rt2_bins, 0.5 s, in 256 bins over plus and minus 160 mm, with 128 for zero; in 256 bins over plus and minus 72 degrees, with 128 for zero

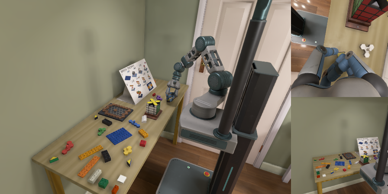R 334 -232 52, 7 45 -89, 84 -51 -19, 15, tips 0 -18 157, -23 0 97, 0 17 158, 14 0 131. Base. Camera 29 944 701, 35 -81 -47, -91 -42 4

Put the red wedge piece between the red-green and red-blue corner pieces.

0 149 178 175 128 128 77 254 128 128 128 128 128 128 128 128 128 128 128 128 128 128 128
